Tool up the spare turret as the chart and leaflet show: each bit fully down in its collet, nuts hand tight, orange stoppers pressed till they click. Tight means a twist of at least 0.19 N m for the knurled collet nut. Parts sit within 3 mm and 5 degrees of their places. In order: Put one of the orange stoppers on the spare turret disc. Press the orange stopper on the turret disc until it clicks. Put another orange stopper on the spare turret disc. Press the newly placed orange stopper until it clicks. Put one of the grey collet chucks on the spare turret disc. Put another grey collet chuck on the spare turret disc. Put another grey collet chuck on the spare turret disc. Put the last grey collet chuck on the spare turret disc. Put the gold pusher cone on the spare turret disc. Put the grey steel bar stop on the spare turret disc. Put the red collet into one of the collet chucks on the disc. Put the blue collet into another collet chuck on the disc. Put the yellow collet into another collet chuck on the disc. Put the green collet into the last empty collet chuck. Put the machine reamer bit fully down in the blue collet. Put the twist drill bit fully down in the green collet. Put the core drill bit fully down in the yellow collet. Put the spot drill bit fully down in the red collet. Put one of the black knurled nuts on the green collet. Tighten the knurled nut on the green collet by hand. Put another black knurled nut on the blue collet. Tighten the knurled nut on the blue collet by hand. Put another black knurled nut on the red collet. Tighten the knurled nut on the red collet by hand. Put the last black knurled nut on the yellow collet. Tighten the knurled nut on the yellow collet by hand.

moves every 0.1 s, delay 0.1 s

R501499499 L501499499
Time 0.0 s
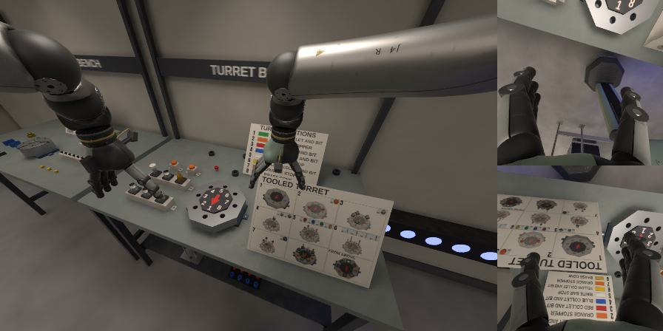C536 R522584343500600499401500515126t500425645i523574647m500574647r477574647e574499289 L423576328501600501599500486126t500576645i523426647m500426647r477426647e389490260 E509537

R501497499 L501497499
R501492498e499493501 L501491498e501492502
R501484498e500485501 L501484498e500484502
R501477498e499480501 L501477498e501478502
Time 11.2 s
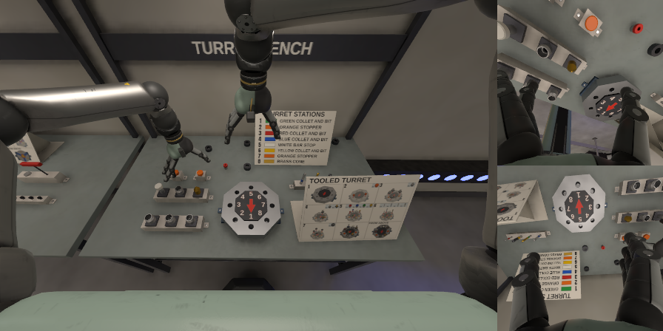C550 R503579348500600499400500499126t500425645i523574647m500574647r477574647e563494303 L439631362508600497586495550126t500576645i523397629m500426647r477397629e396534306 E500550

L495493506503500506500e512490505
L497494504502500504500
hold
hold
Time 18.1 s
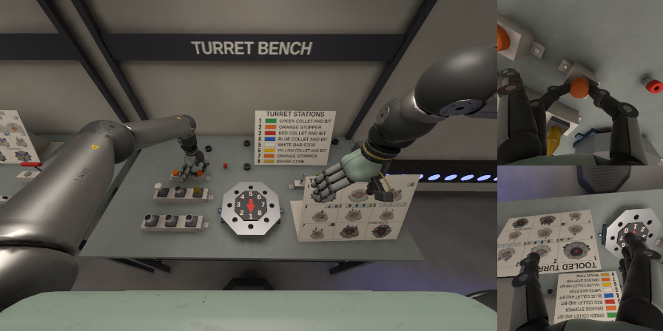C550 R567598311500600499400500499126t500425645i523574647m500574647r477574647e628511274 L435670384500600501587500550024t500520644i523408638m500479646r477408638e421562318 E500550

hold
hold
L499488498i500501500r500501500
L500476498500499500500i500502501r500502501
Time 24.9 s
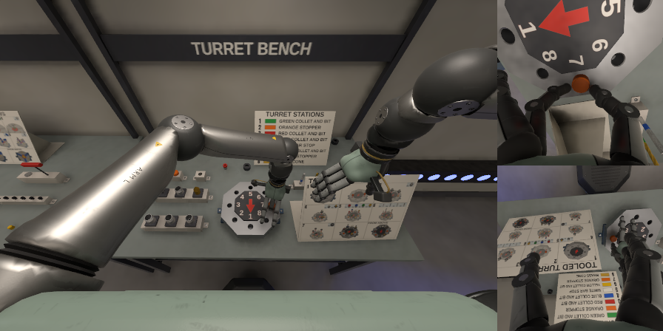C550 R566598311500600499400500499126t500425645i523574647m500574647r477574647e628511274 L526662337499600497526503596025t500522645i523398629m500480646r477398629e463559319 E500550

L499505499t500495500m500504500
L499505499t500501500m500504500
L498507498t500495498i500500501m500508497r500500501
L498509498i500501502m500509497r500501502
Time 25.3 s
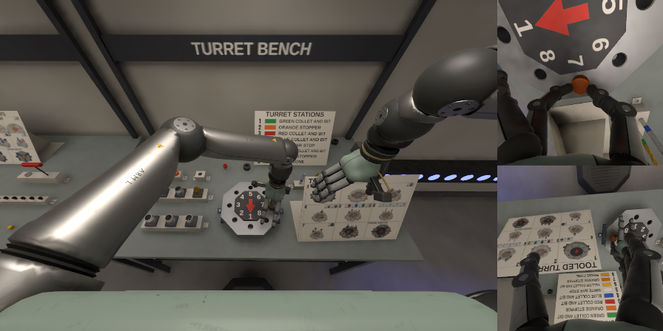C550 R566598311500600499400500499126t500425645i523574647m500574647r477574647e628511275 L526663337499600497526503596020t500520645i523398629m500482647r477398629e464560319 E500550

L498510498t500495499i500503503m500508498r500503503
L498512498
L498514497
L498516497
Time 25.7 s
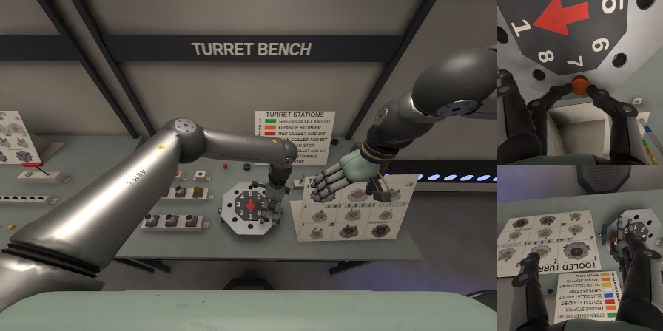C550 R567598312500600499400500499126t500425645i523574647m500574647r477574647e628511275 L526664338500600498526502596020t500519643i523402633m500481646r477402633e464560319 E500550

L499500500500500500500
hold
Lm500508498
L499501499m500509497
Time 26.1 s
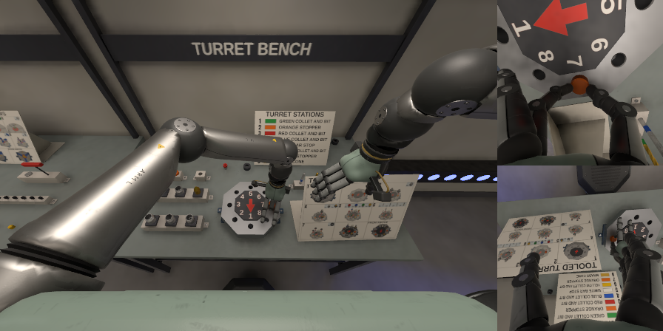C550 R567598312500600499400500499126t500425645i523574647m500574647r477574647e628511275 L526664338500600497526503596019t500518644i523403634m500481646r477403634e464560319 E500550

hold
hold
L494487502500497500500t500497499i500499499m500506498r500499499
L486473505500493500500t500499500m500502500
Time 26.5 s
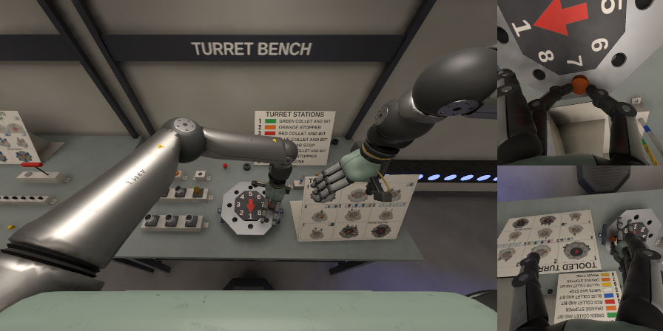C550 R567598311500600499400500499126t500425645i523574647m500574647r477574647e628511275 L526663338500600498526503596019t500518644i523403634m500482646r477403634e464560319 E500550

L471472511501490500500t500503500m500495501e473478508
L458479515500487500500t500508501i500496496m500490502r500496496e464477506
L451487517500486500500t500511501i500496496m500488501r500496496e460486505
L449493517500486500500t500513501m500488501e458494504
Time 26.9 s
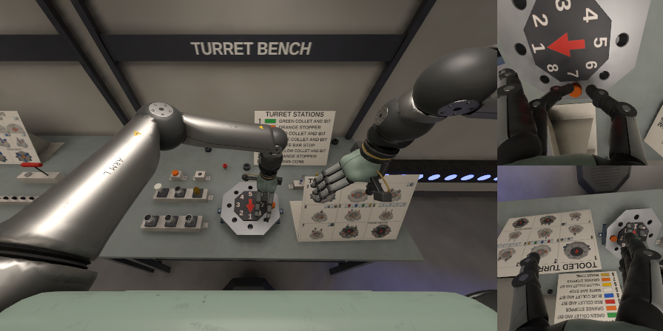C550 R566598311500600499400500499126t500425645i523574647m500574647r477574647e627511274 L515653342500600498512502599021t500519644i523404635m500481646r477404635e452551321 E500550

L448498519500485500500m500492500e458499501
L449500519500485500500e461500498
L451499518500486500500
L450499518500486500500
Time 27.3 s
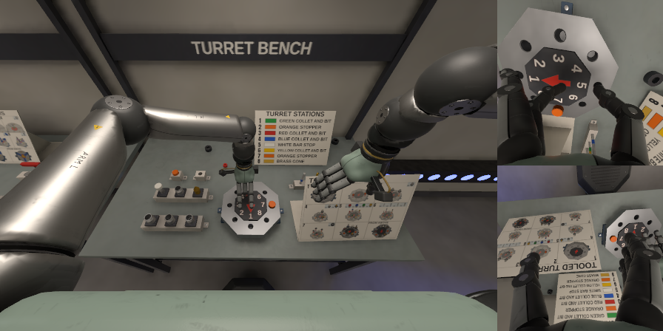C550 R567598311500600499400500499126t500425645i523574647m500574647r477574647e628511274 L493652350501600498490502599043t500531645i523405635m500470647r477405635e433549321 E500550

L449500518500486500500
L449499518501486501500
L450500518501486501500
L450500519500485500500
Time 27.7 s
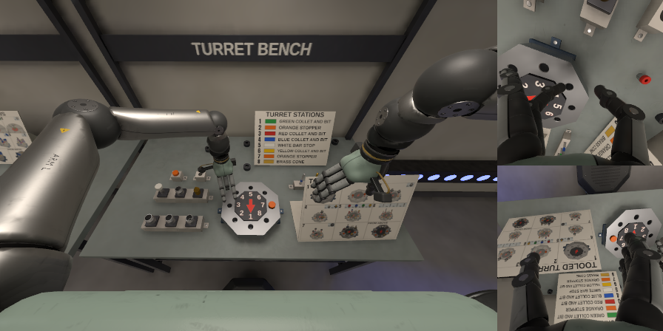C550 R567599311500600499400500499126t500425645i523574647m500574647r477574647e628511274 L472652358501600499469501595045t500532645i523405635m500469646r477405635e418550318 E500550

L449500519500485500500
L449499519501486500500e481499494
Re499500502 L450499518501486501500e486498494
L451499519501486501500
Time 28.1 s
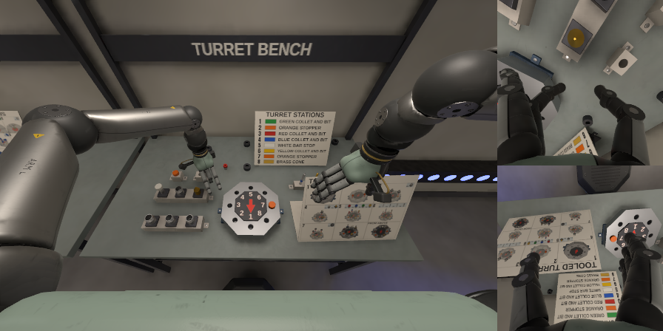C550 R567600311500600499400500499126t500425645i523574647m500574647r477574647e628511275 L450654367501600499449501586045t500532645i523405635m500469646r477405635e407551314 E500550

L450500518500486500500
L451498519500486500500
L450503518500485501500
L451505518501486501500
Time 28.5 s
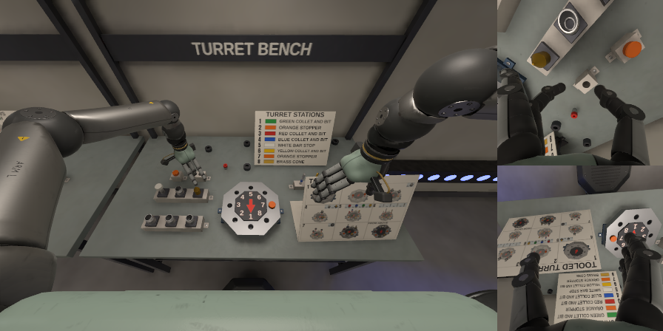C550 R567598311500600499400500499126t500425645i523574647m500574647r477574647e629511274 L425652376501600499430501571045t500532645i523405635m500469646r477405635e403552312 E500550

L453510518501486501500
L456517516501486501500
L470524511501489501500
L484526505500491501500
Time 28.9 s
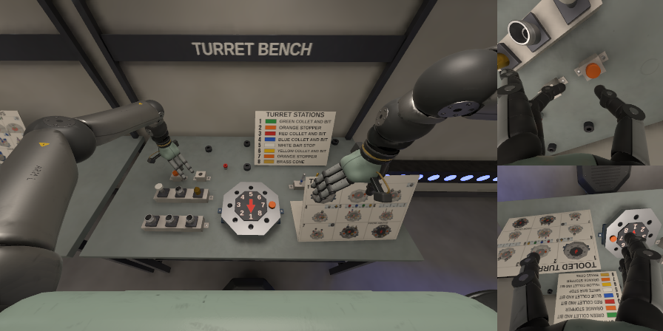C550 R567598311500600499400500499126t500425645i523574647m500574647r477574647e629511274 L405658383500600500417500555045t500532645i523405635m500469646r477405635e409560314 E500550

L494517501
L499504499501499500500
hold
hold
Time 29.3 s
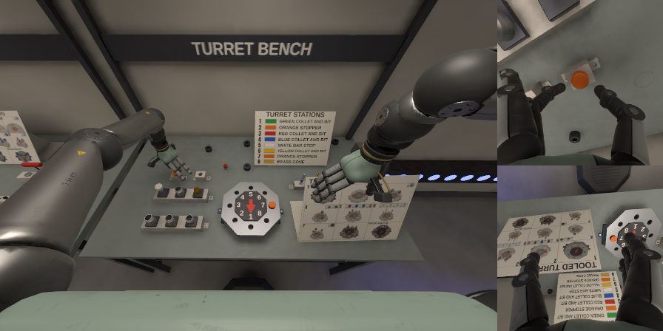C550 R567599311500600499400500499126t500425645i523574647m500574647r477574647e628511274 L402665385500600500413500550045t500532645i523405635m500469646r477405635e413564315 E500550

hold
L501499498
L502500498
L502500497
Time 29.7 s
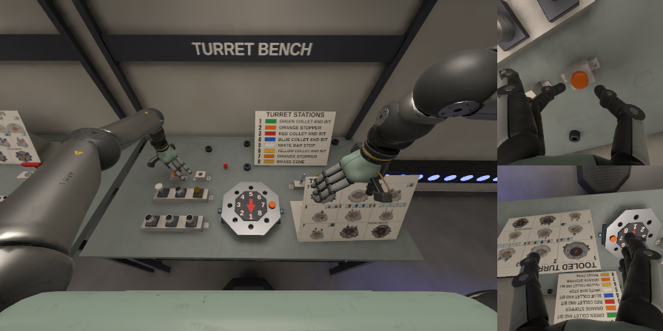C550 R567598311500600499400500499126t500425645i523574647m500574647r477574647e629511274 L403664385500600500413500550045t500532645i523405635m500469646r477405635e413564315 E500550

hold
hold
L499505496t500499500i500493494m500501500r500493494
L499511495t500496499m500505499
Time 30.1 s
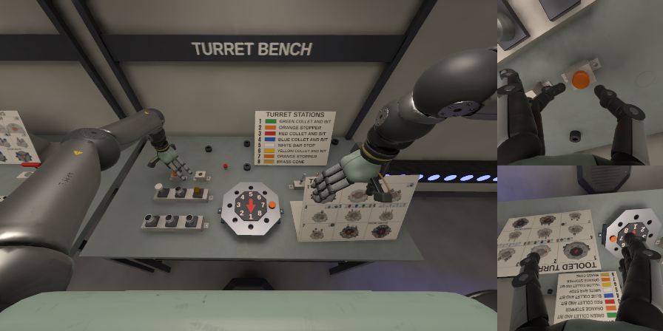C550 R567598311500600499400500499126t500425645i523574647m500574647r477574647e628511274 L403665385500600500413500550045t500532645i523405635m500469646r477405635e413565315 E500550

L500512496500499500500t500499500m500501500
L500510498t500496499m500505499
L500506498t500501500i500496496m500499500r500496496
hold
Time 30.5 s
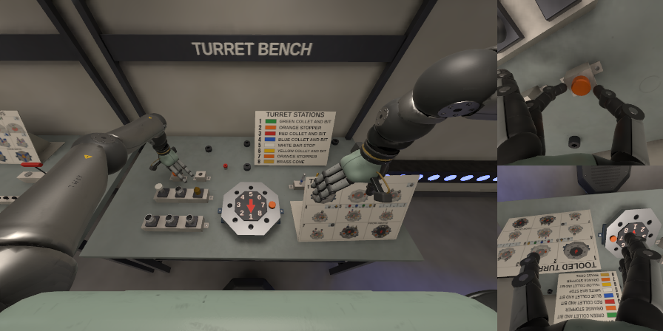C550 R567598311500600499400500499126t500425645i523574647m500574647r477574647e629511274 L403670384500600500413500549039t500529644i523400632m500473646r477400632e416569315 E500550

Lm500498501
Li500496496r500496496
hold
hold
L500498496
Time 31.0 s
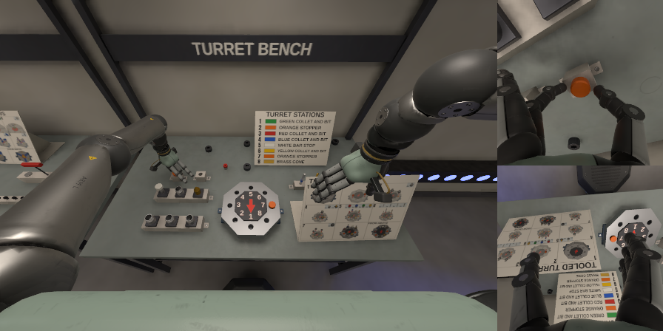C550 R567598311500600499400500499126t500425645i523574647m500574647r477574647e629511274 L403670384500600500413500549042t500531645i523400631m500471647r477400632e416569315 E500550

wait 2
L500499497
hold
L500499497
Lt500497500i500497498m500504500r500497497
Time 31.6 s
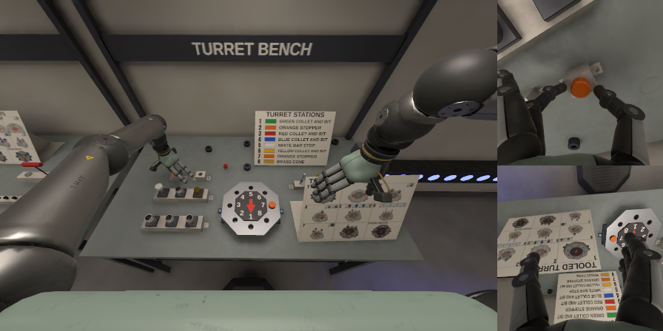C550 R567598311500600499400500499126t500425645i523574647m500574647r477574647e628511274 L402670384500600500413500549042t500531645i523400631m500471647r477400632e415569315 E500550

Lt500494501m500507500
Lt500491501m500510500
Lt500489500m500507500r500497497
Lt500494500m500505500
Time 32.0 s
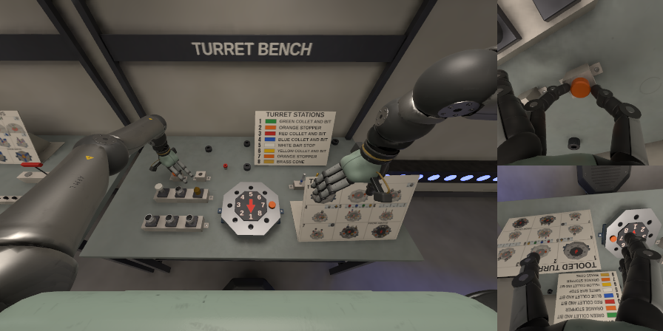C550 R567598311500600499400500499126t500425645i523574647m500574647r477574647e628511274 L402670384500600500413500549028t500524646i523398629m500478647r477401632e415569315 E500550

Lt500494497i500501501m500511496r500497498
Lt500482492i500505504m500531485r500499500
Lt500471485i500506505m500545472r500503502
Lt500468483i500506505m500547469r500507506
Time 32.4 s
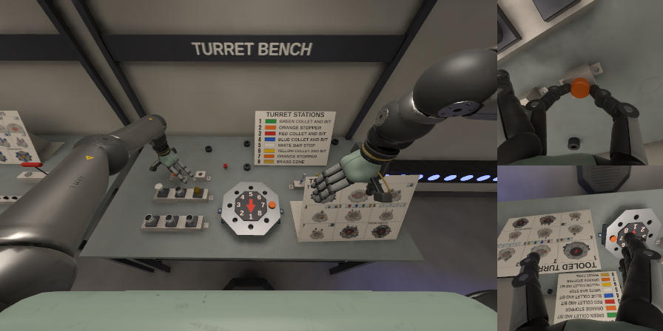C550 R567599311500600499400500499126t500425645i523574647m500574647r477574647e628511274 L402670384500600500413500549025t500522645i523400632m500480646r477400631e415569315 E500550

Li500506505r500507506
Li500506505r500505503
Li500507505r500504503
Li500506504
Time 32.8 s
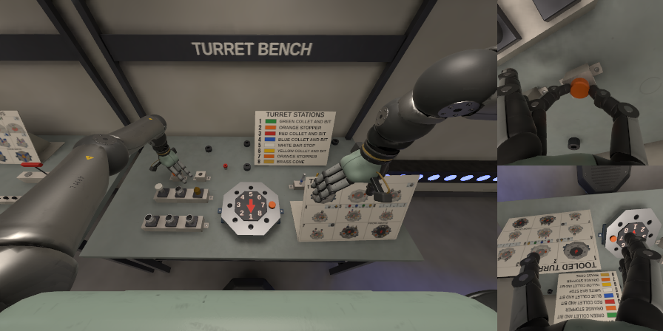C550 R567598311500600499400500499126t500425645i523574647m500574647r477574647e628511274 L402670384500600500413500549024t500521644i523408638m500479646r477412640e415569315 E500550

L500494497
L500484497i500504502
L500471497500501500500
L501459497500503500500i500504502
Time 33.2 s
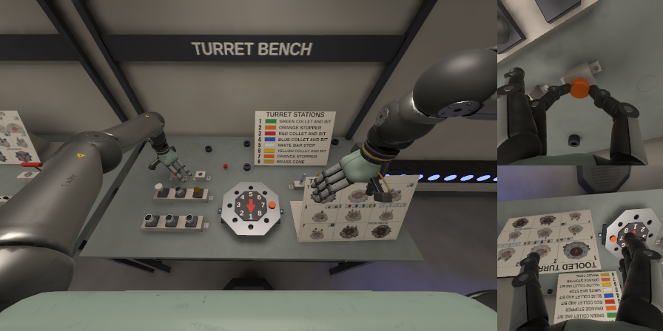C550 R567599311500600499400500499126t500425645i523574647m500574647r477574647e629511274 L402664384500600500413500550024t500521644i523414641m500479646r477411640e411564314 E500550

L507454492500505500500i500505502
L516456485500507500500
L525463478500509500500t500470485i500505502r500501500
L533473472499510500500
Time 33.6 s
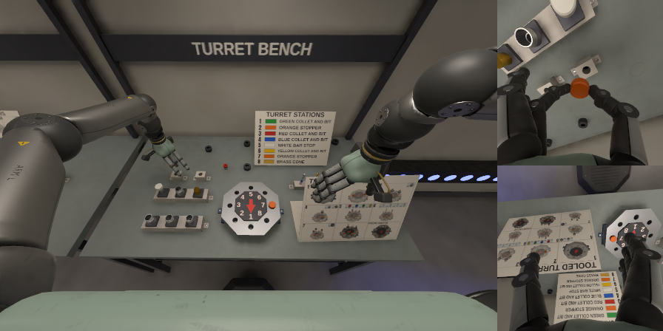C550 R567598311500600499400500499126t500425645i523574647m500574647r477574647e629511274 L409646379500600501419499558024t500521644i523420644m500479646r477411640e398550309 E500550

L538483469499510500500e488480492
L540491468500509499500i500502501r500504502e492484494
L541496467499509499500r500506503e496492497
L542498466499510499500
